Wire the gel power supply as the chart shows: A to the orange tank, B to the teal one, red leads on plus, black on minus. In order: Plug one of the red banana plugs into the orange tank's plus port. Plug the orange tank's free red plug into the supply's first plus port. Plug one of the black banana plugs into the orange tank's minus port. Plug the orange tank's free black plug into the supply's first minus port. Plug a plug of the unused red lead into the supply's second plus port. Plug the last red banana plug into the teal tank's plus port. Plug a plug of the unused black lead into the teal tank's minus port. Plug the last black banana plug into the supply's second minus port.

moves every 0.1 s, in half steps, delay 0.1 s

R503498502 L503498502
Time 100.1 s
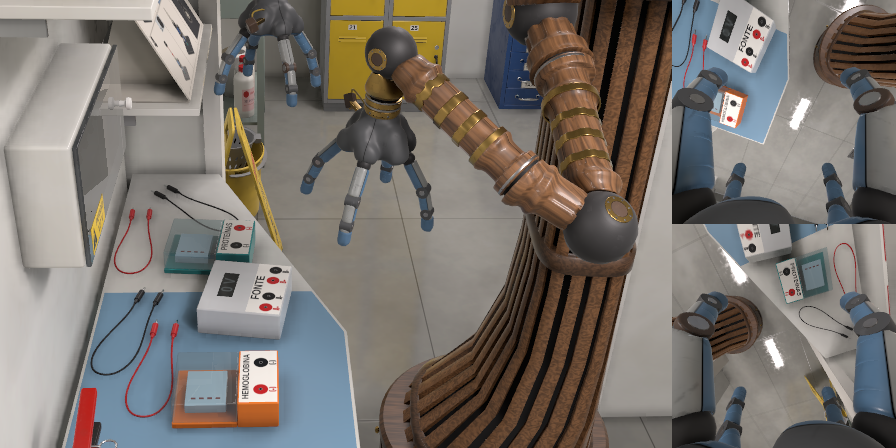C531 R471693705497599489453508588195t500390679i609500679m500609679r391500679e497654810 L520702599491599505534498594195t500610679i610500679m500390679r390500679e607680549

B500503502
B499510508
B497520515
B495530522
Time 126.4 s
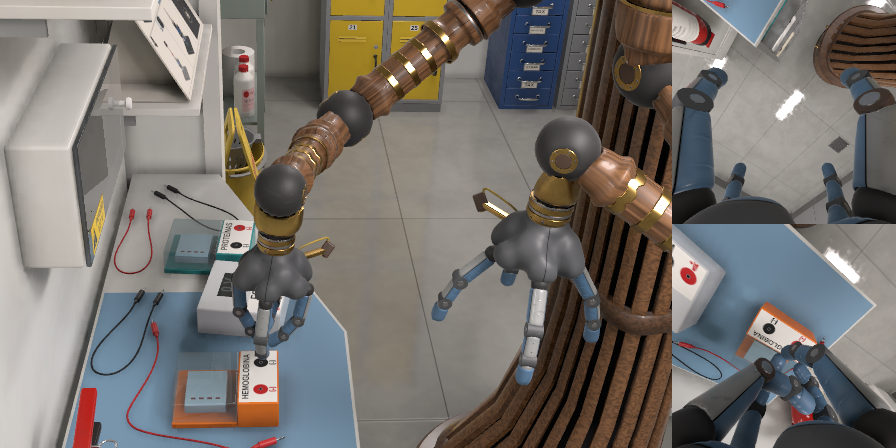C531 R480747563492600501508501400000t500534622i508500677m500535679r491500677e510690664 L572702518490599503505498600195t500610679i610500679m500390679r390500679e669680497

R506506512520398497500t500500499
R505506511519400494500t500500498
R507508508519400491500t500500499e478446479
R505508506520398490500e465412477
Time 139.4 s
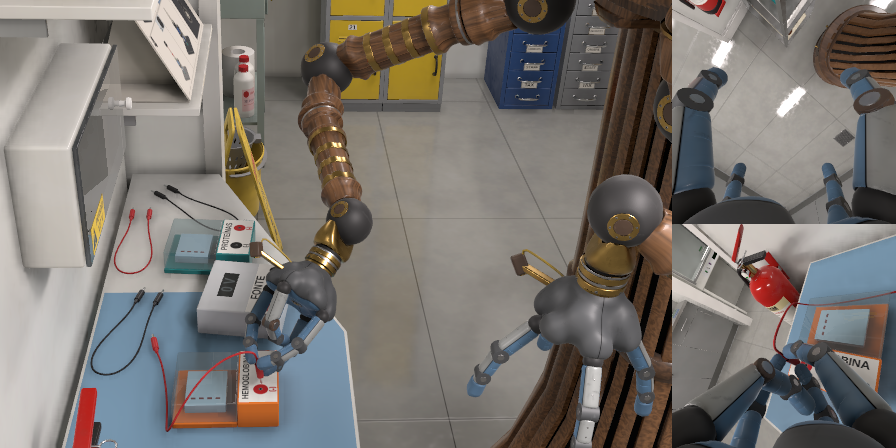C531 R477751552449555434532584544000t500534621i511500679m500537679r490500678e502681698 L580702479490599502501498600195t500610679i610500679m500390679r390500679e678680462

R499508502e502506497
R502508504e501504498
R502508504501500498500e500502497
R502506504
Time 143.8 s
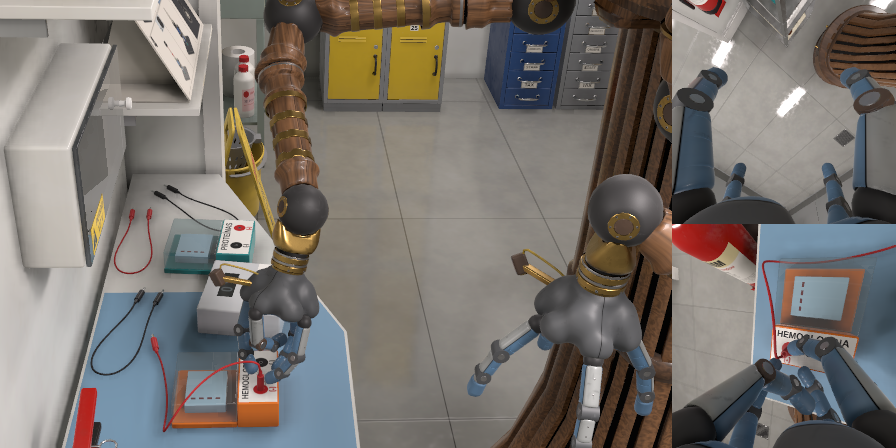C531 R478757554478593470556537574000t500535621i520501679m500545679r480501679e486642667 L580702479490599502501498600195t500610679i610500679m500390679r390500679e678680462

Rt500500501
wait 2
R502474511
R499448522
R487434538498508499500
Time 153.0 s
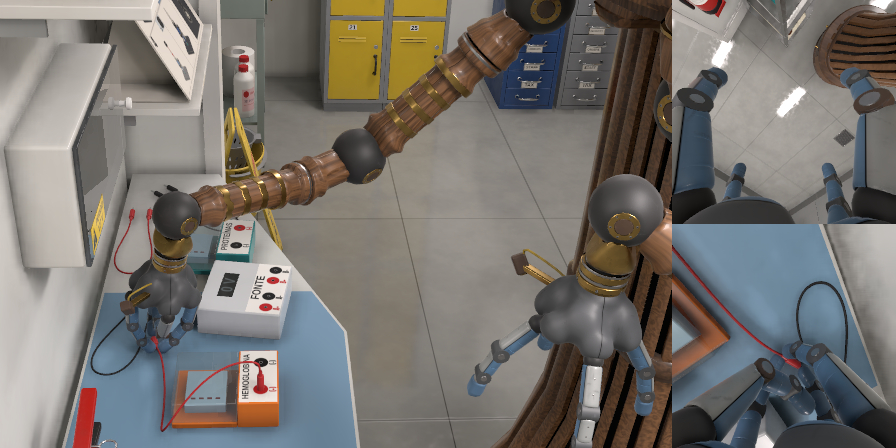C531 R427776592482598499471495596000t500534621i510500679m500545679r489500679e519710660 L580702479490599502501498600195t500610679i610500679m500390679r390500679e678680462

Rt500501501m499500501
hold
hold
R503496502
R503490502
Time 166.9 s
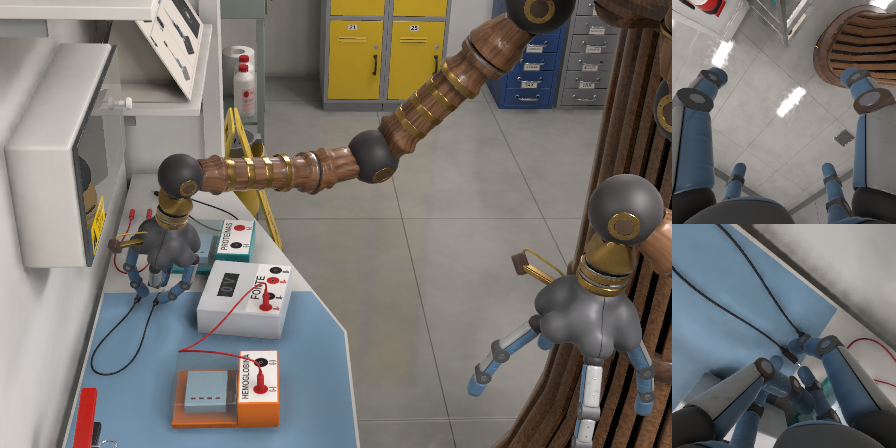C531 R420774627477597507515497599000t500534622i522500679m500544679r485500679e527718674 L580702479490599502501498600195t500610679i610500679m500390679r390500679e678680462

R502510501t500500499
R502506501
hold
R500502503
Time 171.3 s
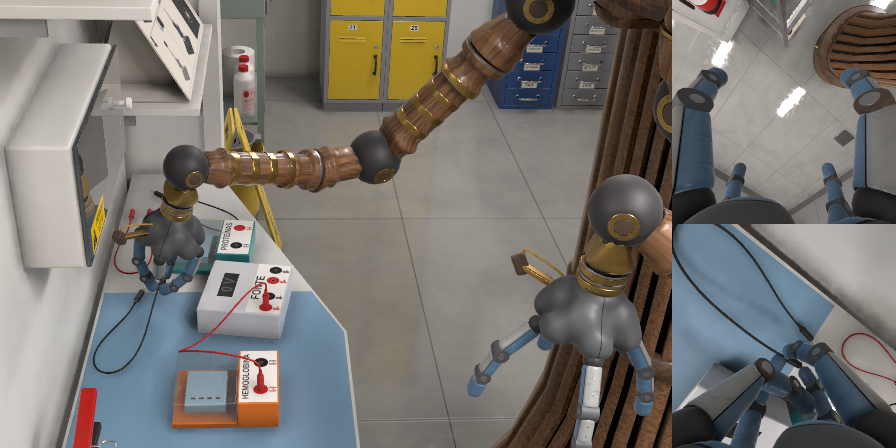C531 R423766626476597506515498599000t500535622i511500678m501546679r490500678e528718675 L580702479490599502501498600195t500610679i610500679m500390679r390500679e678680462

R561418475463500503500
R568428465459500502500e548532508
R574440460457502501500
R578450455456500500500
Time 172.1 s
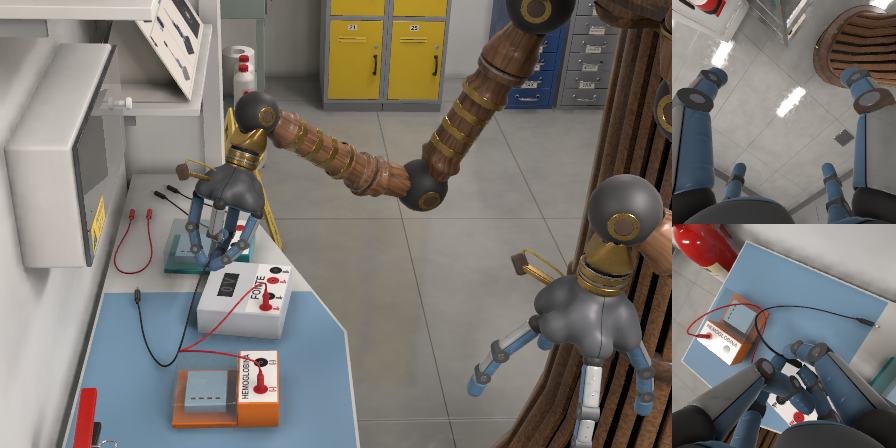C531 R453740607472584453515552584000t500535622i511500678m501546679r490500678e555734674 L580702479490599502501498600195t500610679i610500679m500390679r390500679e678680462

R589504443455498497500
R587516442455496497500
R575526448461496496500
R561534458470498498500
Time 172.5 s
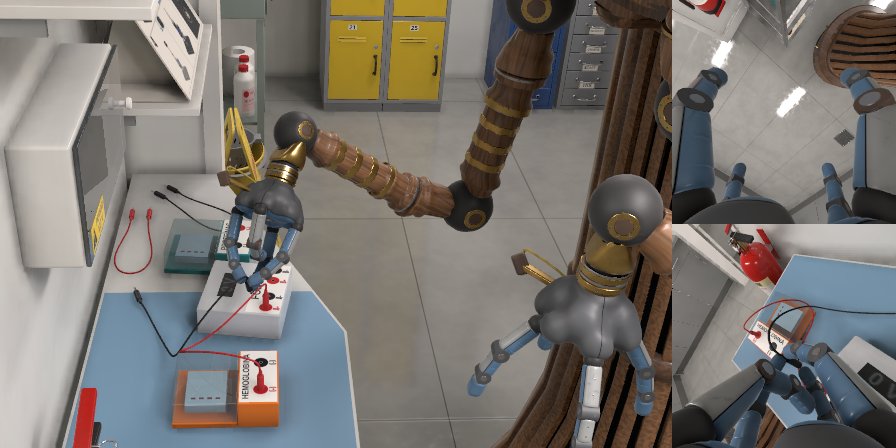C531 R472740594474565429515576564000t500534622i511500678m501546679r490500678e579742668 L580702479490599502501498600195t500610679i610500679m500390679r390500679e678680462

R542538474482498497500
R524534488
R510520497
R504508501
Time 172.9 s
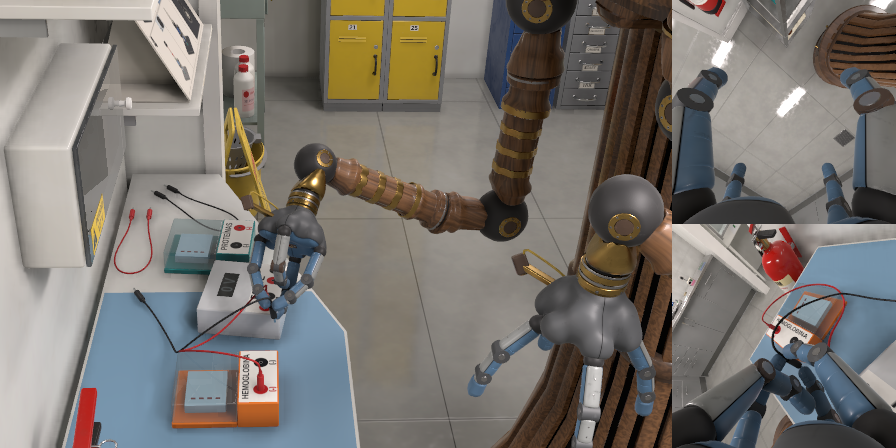C531 R481747586476555420516584552000t500535622i511500678m501546679r490500678e594743663 L580702479490599502501498600195t500610679i610500679m500390679r390500679e678680461

R503502502
hold
hold
hold
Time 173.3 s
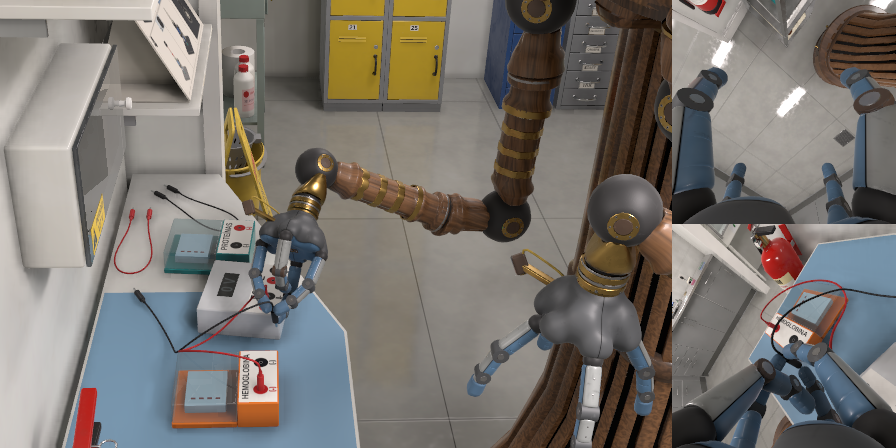C531 R481748586477555420516584552000t500534622i511500678m501546679r490500678e595743663 L580702479490599502501498600195t500610679i610500679m500390679r390500679e678680461

Rt500500498i492500496m499494500r507500496
Rt500500499i488499494r511499494
Ri487499492r513499492
Rt500500501i487499492m500495500
Rm500498500
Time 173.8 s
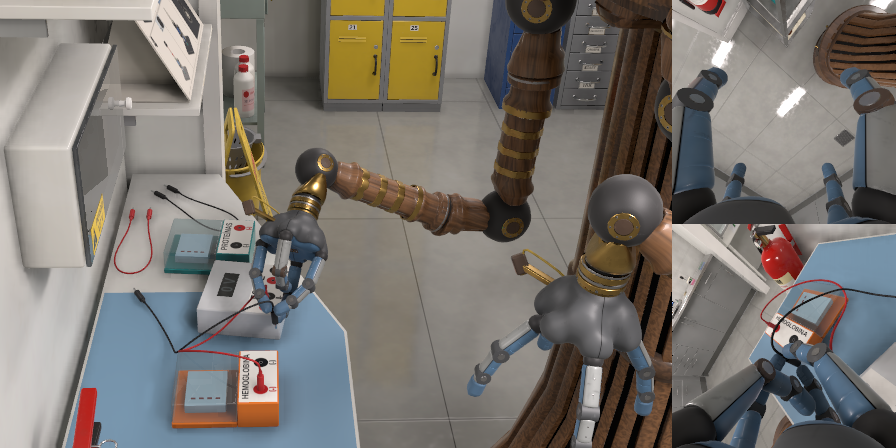C531 R481748586477555420516584552000t500535621i511499679m500541679r490499678e594743663 L580702479490599502501498600195t500610679i610500679m500390679r390500679e678680461

Ri487501492r513501492
hold
hold
hold
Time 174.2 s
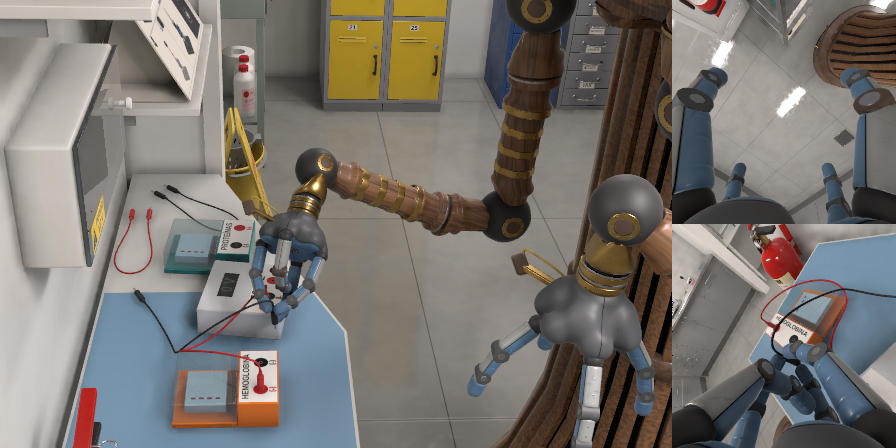C531 R481748586477555420516584552000t500535622i510500678m500539679r490500678e594743663 L580702479490599502501498600195t500610679i610500679m500390679r390500679e678680462

R492500477499500502500
R484500451
R482502440502500501500
R483506443
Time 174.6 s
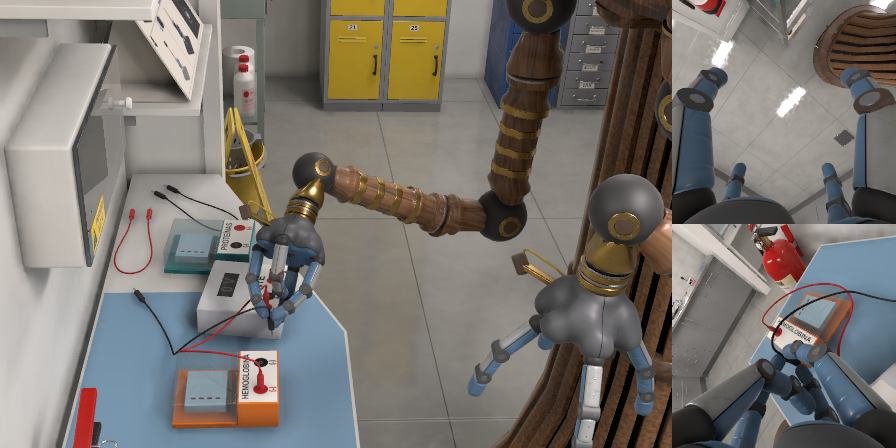C531 R480748581476554419515584552000t500535621i510500678m500539679r490500678e591743664 L580702479490599502501498600195t500610679i610500679m500390679r390500679e678680461

R486508455
R491510468
R496508485
R501508496
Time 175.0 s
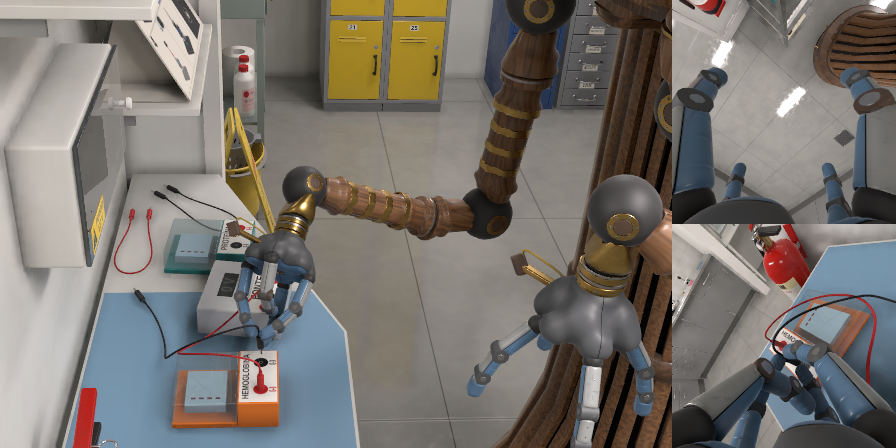C531 R476750570476555420515583553000t500535622i510500678m500539679r490500678e585742664 L580702479490599502501498600195t500610679i610500679m500390679r390500679e678680461

R502508501
R502508501
R502508504
R502508504503500500500
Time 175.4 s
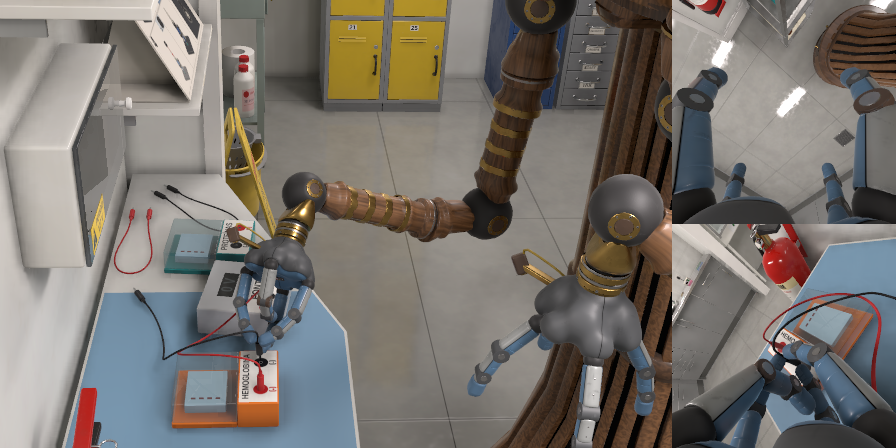C531 R476752569476555420515584553000t500535621i510500678m500539679r490500678e585742664 L580702479490599502501498600195t500610679i610500679m500390679r390500679e678680462

R500506503508500499500
R500504503510500497500
hold
R503500502503500500500
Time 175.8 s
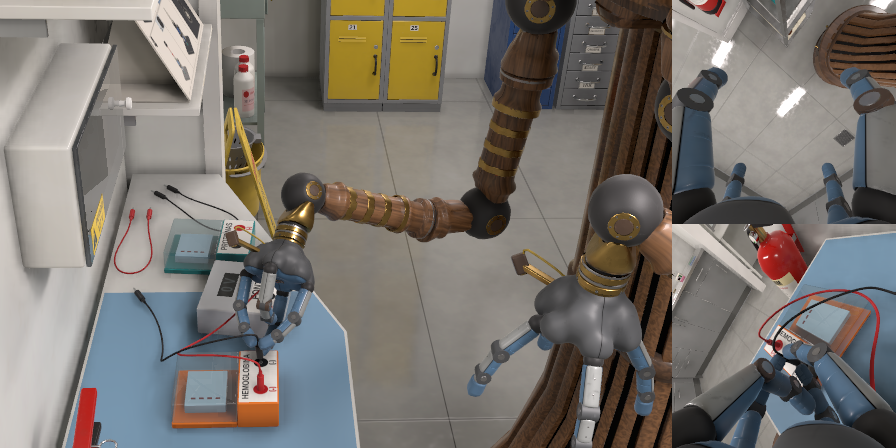C531 R476754569477559422516581557000t500535621i510500678m500539679r490500678e584742664 L580702479490599502501498600195t500610679i610500679m500390679r390500679e678680462

R503498502
hold
hold
R503500510507500498500
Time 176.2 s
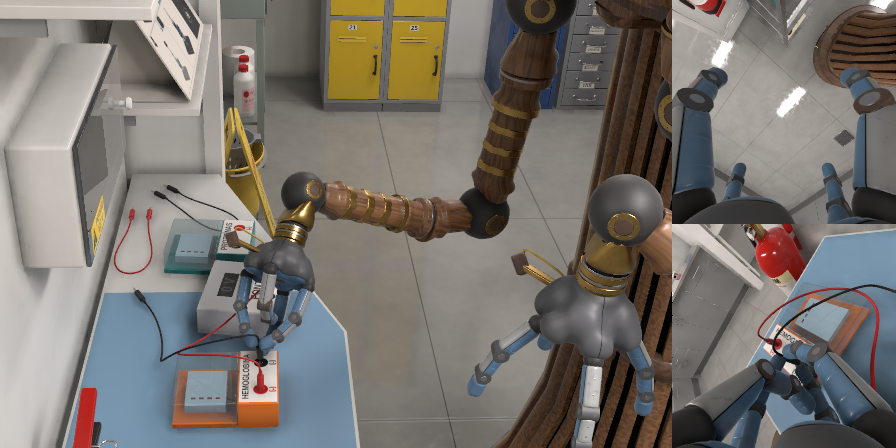C531 R476754570477560423516580558000t500535622i510500678m500539679r490500678e584742664 L580702479490599502501498600195t500610679i610500679m500390679r390500679e678680462

R505500516515500493500
R505500511523500492500
R502502501530500490500
R500502497534500490500e420482508
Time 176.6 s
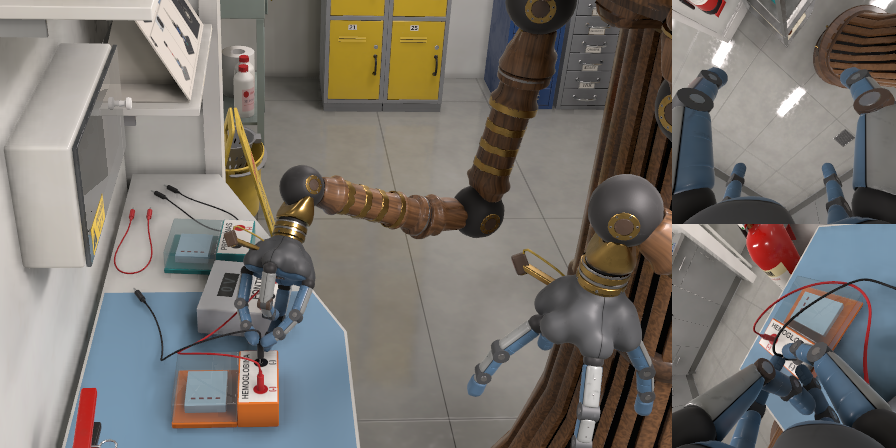C531 R477755571480570432520571567000t500535621i510499678m500539679r490499678e576741665 L580702479490599502501498600195t500610679i610500679m500390679r390500679e678680462

R500504497535498489500
R499506502534500490500
R500506497532500491500
R501506498529500491500
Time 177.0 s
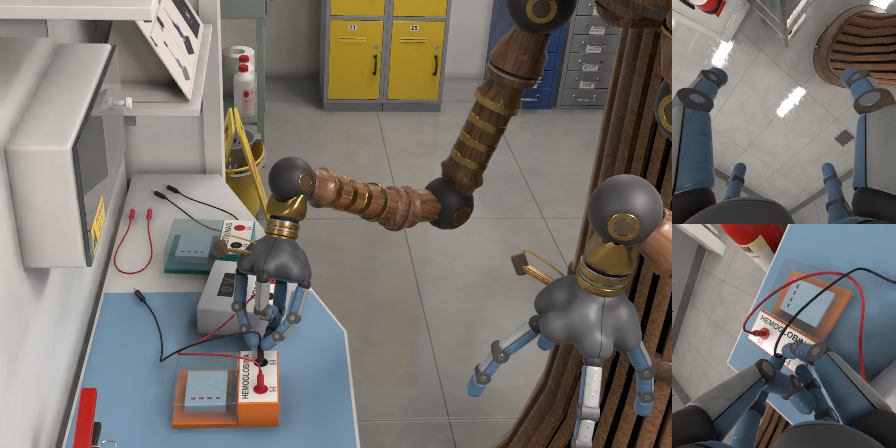C531 R477756571485585449524553581000t500535622i510498678m500539679r490498678e564738666 L580702479490599502501498600195t500610679i610500679m500390679r390500679e678680462

R502510501523500492500
R503514502514500495500i494503497m500501500r506503497
R502516504i489505495r510506495
R502520504i489508494r510509495
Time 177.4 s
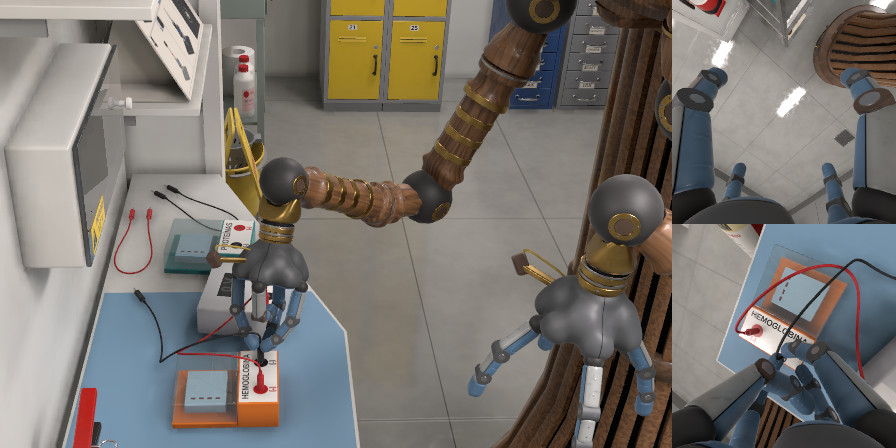C531 R477757571489592463526538588000t500535621i510497678m500539679r490496678e553734664 L580702479490599502501498600195t500610679i610500679m500390679r390500679e678680462

R502522504i489509494
R502518504i487509492r511509494
R502514504i487509492r511509494
R503504502
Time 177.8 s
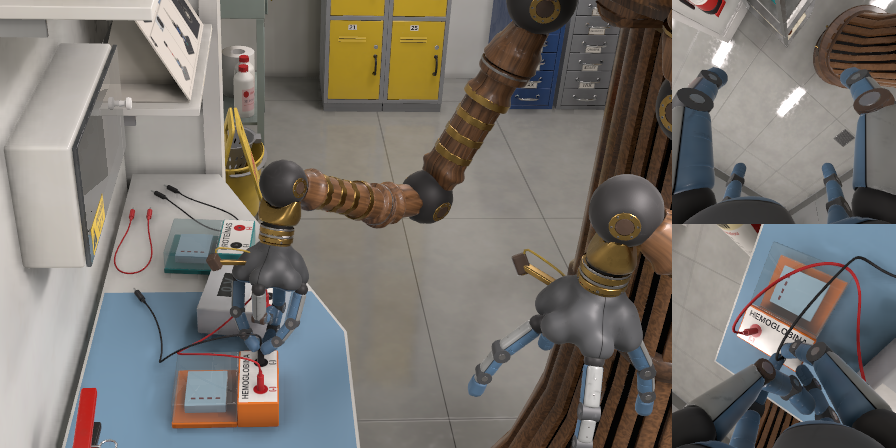C531 R477758571489592463526538589000t500535622i510498678m500540679r489497678e554734664 L581702479490599502501498600195t500610679i610500679m500390679r390500679e678680462

R502496501
R502496501
hold
Ri492496496r510497495
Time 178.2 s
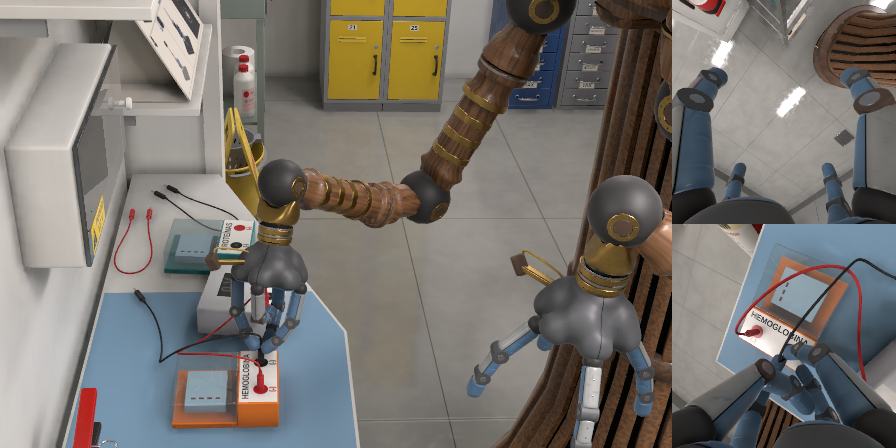C531 R476757571489593464526538589000t500535621i510502678m500540679r489502678e553734663 L580702479490599502501498600195t500610679i610500679m500390679r390500679e678680461

Ri489494494r512496493
Ri506497501m500505500r494498501
Ri506502501r494503501
Ri506507500r494508500
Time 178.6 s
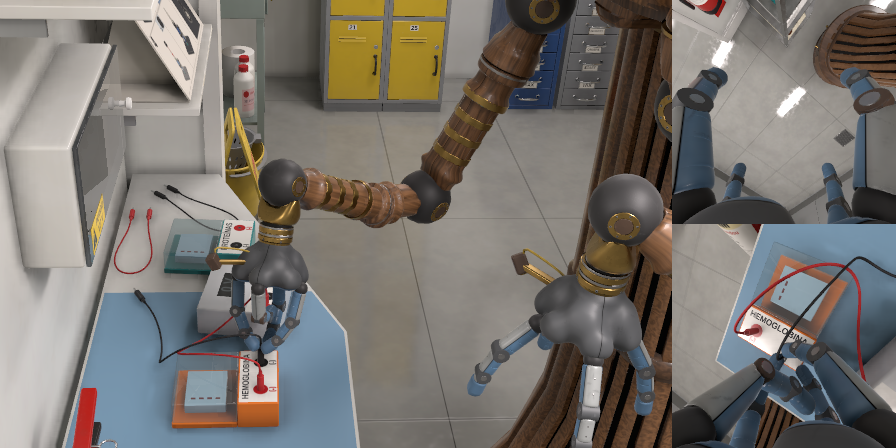C531 R477757571489593464527538589000t500535622i511498678m500541679r489497678e553734663 L580702479490599502501498600195t500610679i610500679m500390679r390500679e678680462

Rt500500499i506506500r494505500
Ri506501500r495500500
Ri503497500r497497500
Rr499497500
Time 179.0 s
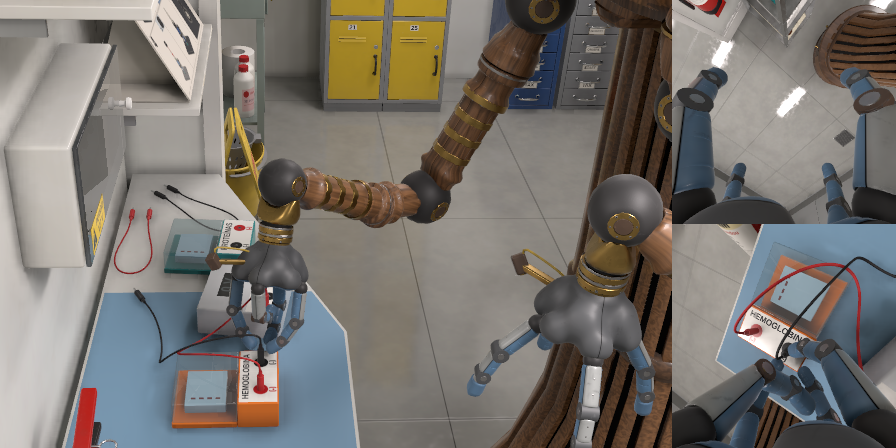C531 R477757571489593464526538589000t500535621i519504678m500545679r481503679e553734663 L580702479490599502501498600195t500610679i610500679m500390679r390500679e678680462

Rt500500501i500498500
hold
hold
R501476513
R495452526
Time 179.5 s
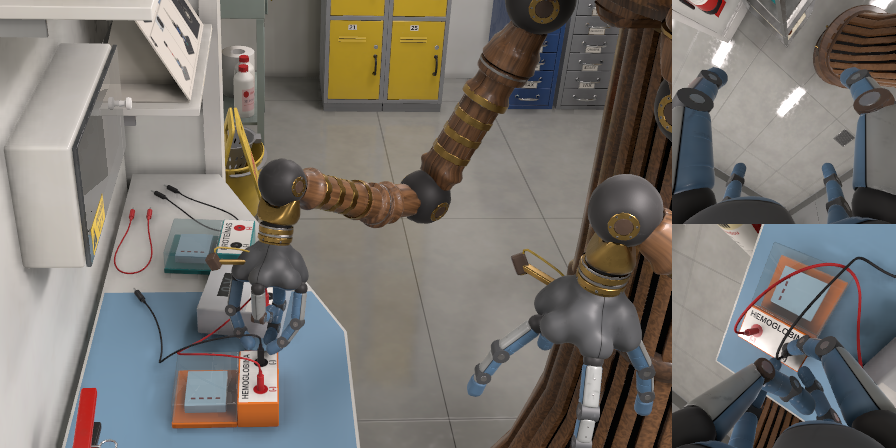C531 R477757571489593464526538589000t500535622i520501679m500545679r480501679e553734663 L580702479490599502501498600195t500610679i610500679m500390679r390500679e678680462

R482438551t500500499
R470438572502498501500e467484525
R457450585506488509500e468484534
R451466591510478517500e477490535
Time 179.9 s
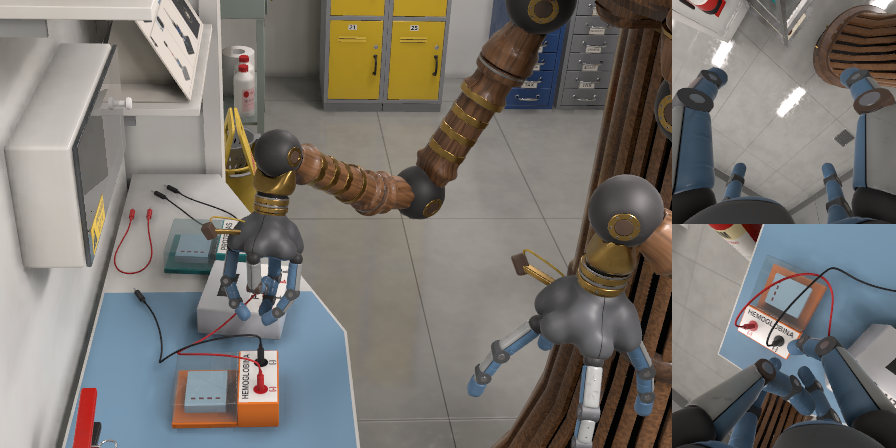C531 R472744583488593464524538589000t500535621i520500679m500545679r480501679e548731668 L580702479490599502501498600195t500610679i610500679m500390679r390500679e678680462

R447480590512472524500t500500501e486492537
R445488589515470526500
R445498589518470526500
R442504589518470526500
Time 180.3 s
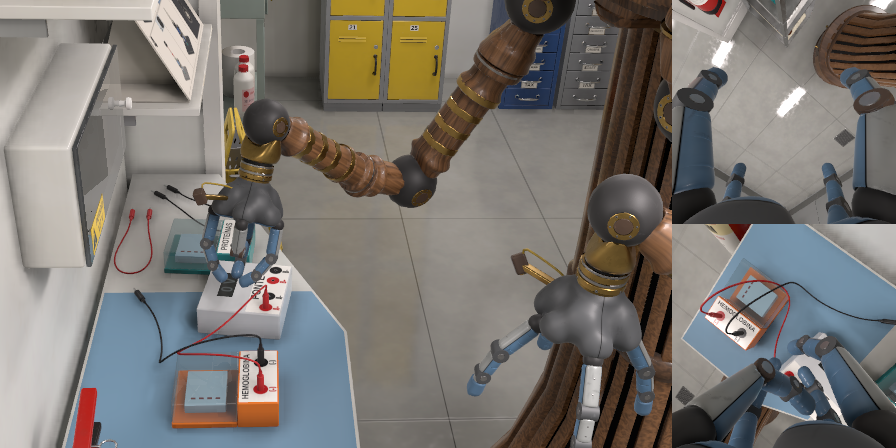C531 R461740600480593469502532595000t500535621i520500679m500545679r480501679e547730675 L580702479490599502501498600195t500610679i610500679m500390679r390500679e678680462

R439508587518470526500e499496539
R440514585519472524500t500500499e500496540
R439520584521472525500e503496537
R438526581522472524500
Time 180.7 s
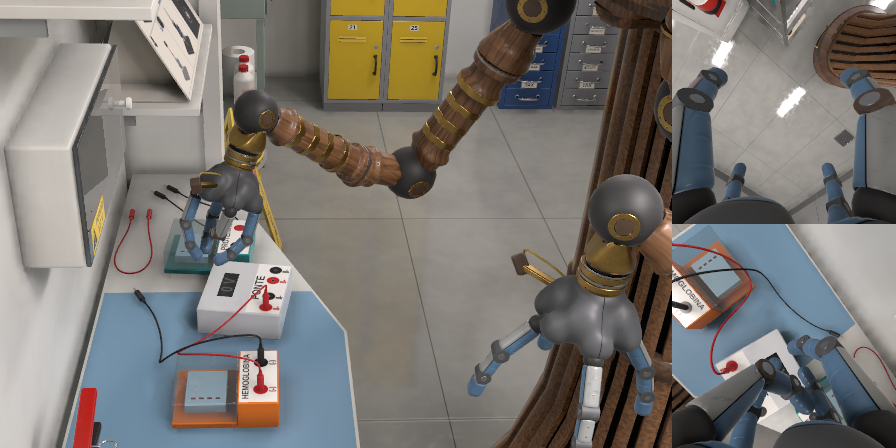C531 R446743621467592477472514595000t500535621i520500679m500545679r480501679e547730685 L580702479490599502501498600195t500610679i610500679m500390679r390500679e678680462

R437532575523472522500
R438540568523472522500t500500501
R443544557522474521500
R451544543520480517500e501496518
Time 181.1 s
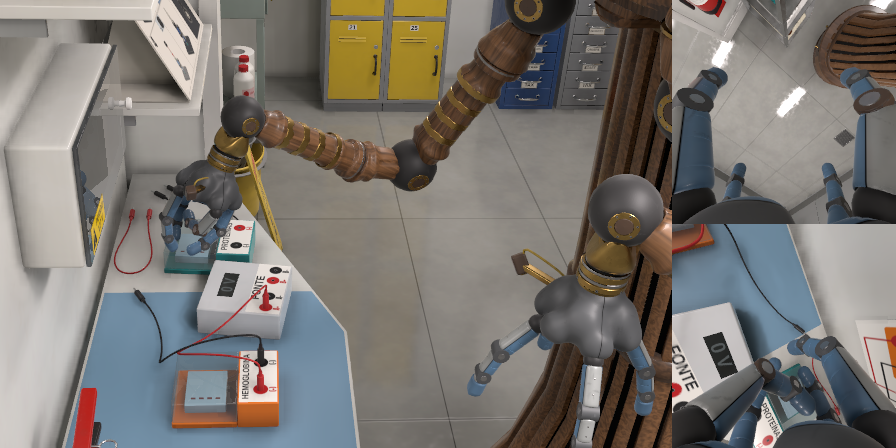C531 R433750636458589484453494588000t500535621i520500679m500545679r480501679e548729689 L580702479490599502501498600195t500610679i610500679m500390679r390500679e678680462

R464540526512490511500
R475532511
R489520502t500500499
R497506500
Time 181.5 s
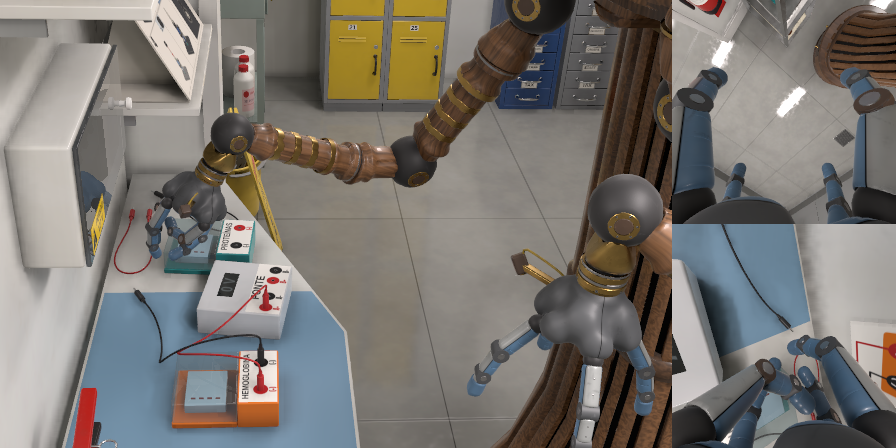C531 R423759642453587488446482582000t500535622i520500679m500545679r480501679e548728691 L580702479490599502501498600195t500610679i610500679m500390679r390500679e678680462

hold
hold
R502500501t500500501i502500500r506499500
hold
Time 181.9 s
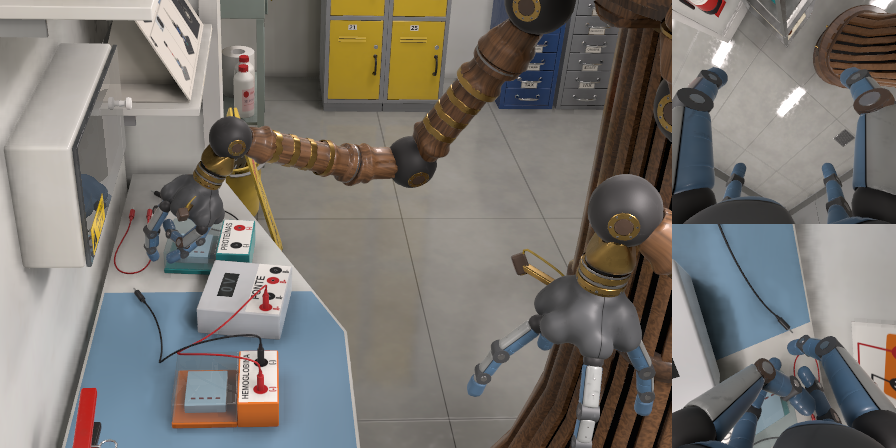C531 R423759642452587488446482582000t500535621i520500679m500545679r480501679e548729691 L580702479490599502501498600195t500610679i610500679m500390679r390500679e678680462

Rr504500500
hold
hold
Rt500500499
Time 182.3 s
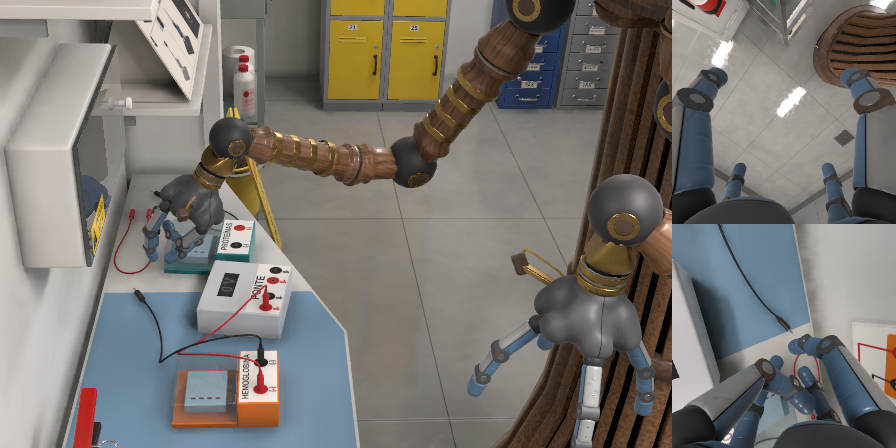C531 R423760642452587488446482583000t500535621i522500679m500545679r485500679e548729691 L580702479490599502501498600195t500610679i610500679m500390679r390500679e678680462

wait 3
R496500495499500502500t500500501
R489504487
R484506478500498497500
R480510473500498493500
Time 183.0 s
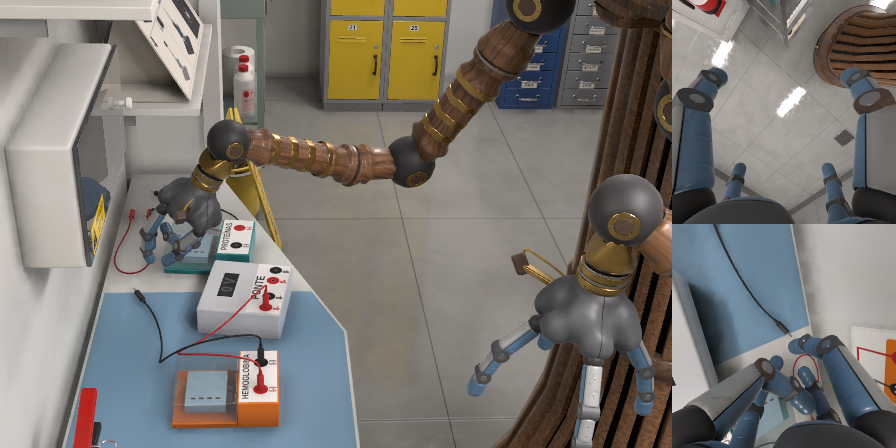C531 R421760640452587487446482583000t500535622i522500679m500545679r485500679e547728691 L580702479490599502501498600195t500610679i610500679m500390679r390500679e678680462

R479514475501500486500
R479518475501500481500t500499499
R479520477501500476500
R483526483500500473500
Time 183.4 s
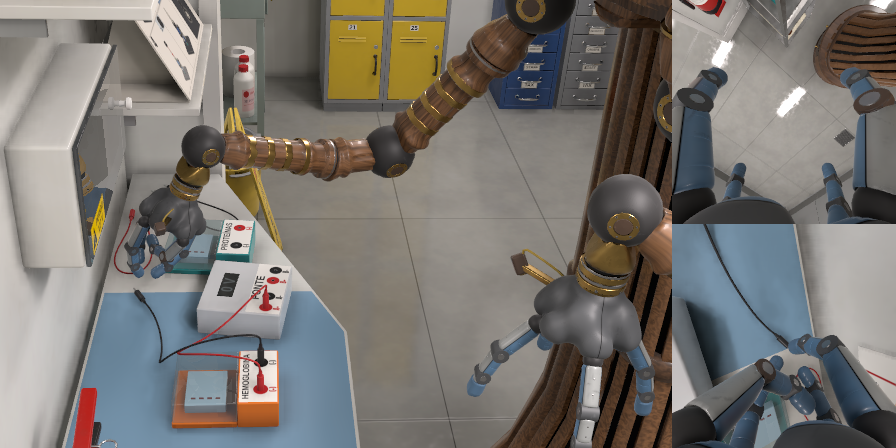C531 R417764633463592488444488582000t500534621i522500679m500545679r485500679e536722689 L580702479490599502501498600195t500610679i610500679m500390679r390500679e678680462

R487526488501500478500e439454485
R493528492500498483500
R498522499500498490500t500501501
R502518501
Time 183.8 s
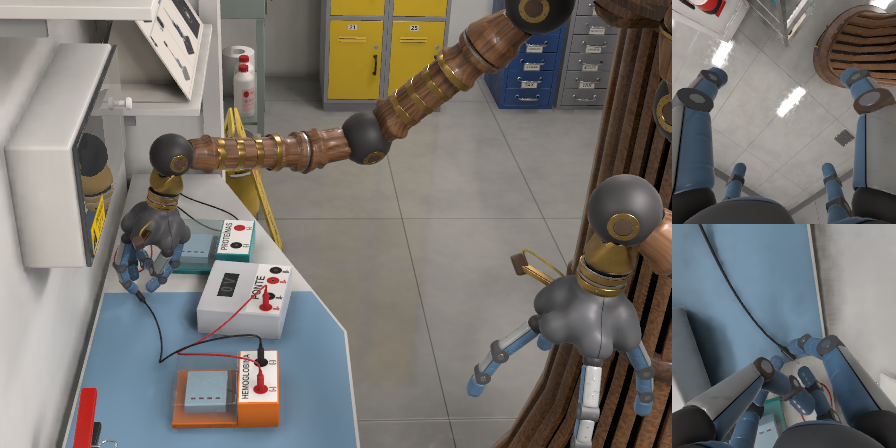C531 R414771630478597489443497582000t500534621i522500679m500545679r485500679e523713686 L580702479490599502501498600195t500610679i610500679m500390679r390500679e678680462

R502516504
R502516504
R502514501t500500499
R502510501
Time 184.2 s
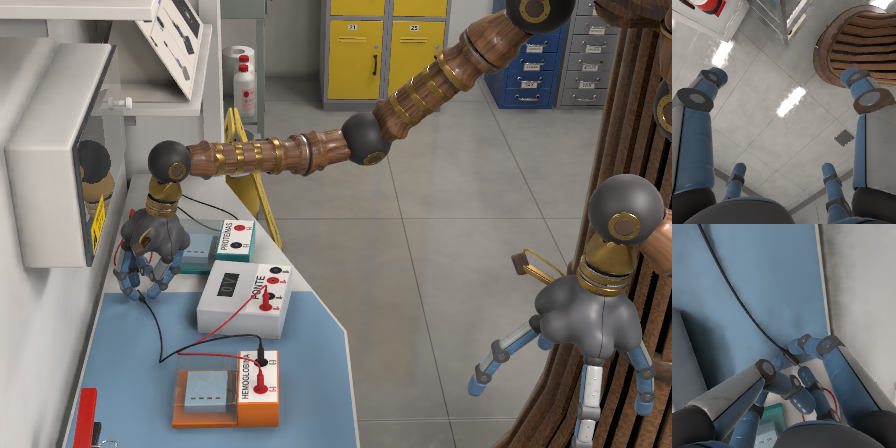C531 R414775631479597489442497582000t500535622i522500679m500545679r485500679e523713685 L580702479490599502501498600195t500610679i610500679m500390679r390500679e678680462

R502506501
R502504501
Rt500500501m500499500
hold
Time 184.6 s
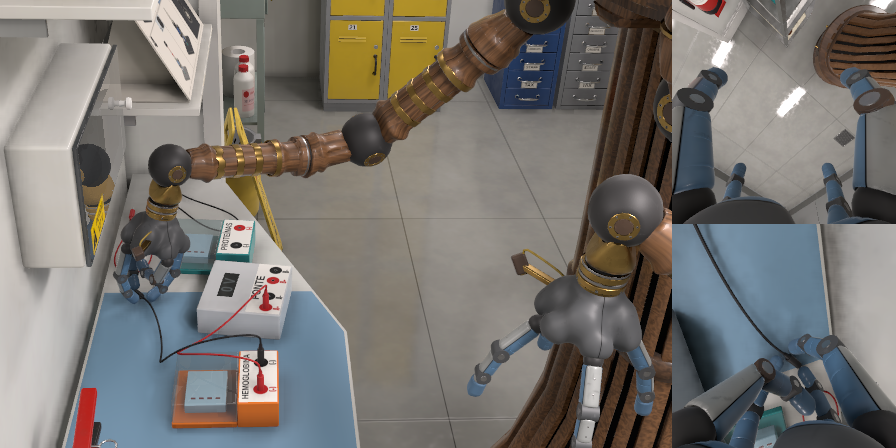C531 R414776630478597489442496582000t500535621i522500679m500545679r485500679e523713684 L580702479490599502501498600195t500610679i610500679m500390679r390500679e678680462

Rm500499501
hold
Rm500499501
Rt500499499
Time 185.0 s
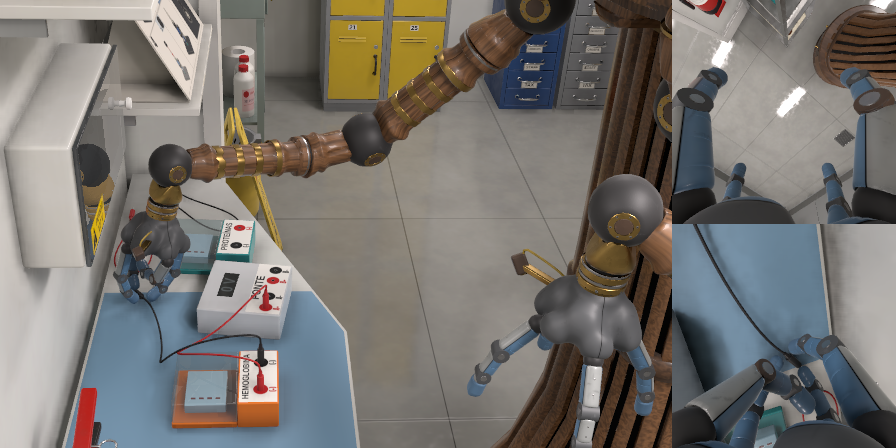C531 R414776630478597489442496582000t500535622i522500679m500545679r485500679e523713684 L580702479490599502501498600195t500610679i610500679m500390679r390500679e678680462

Ri494500499r503500500
Ri494500500m499500500
Ri494500500m499500499
Rt500501501i494500500m499501499
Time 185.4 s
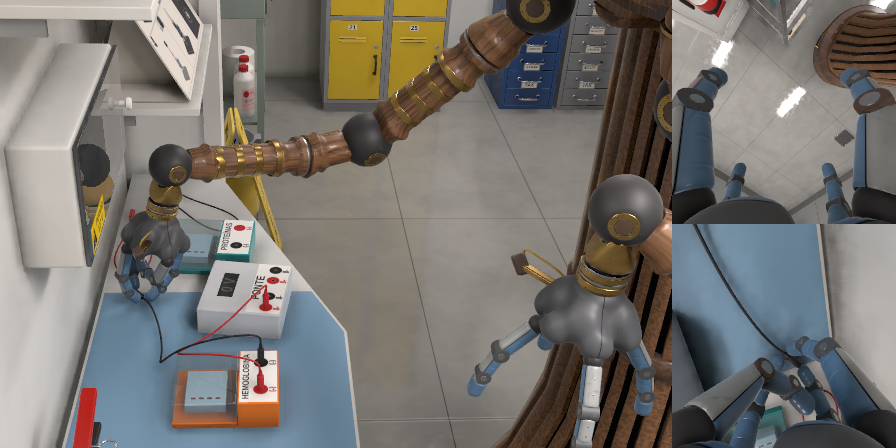C531 R414776630478597489442496582000t500534621i517500679m500544679r487500679e523713684 L580702479490599502501498600195t500610679i610500679m500390679r390500679e678680462

Ri495500500m499501499
Ri497500500
hold
Ri499499500m501499501
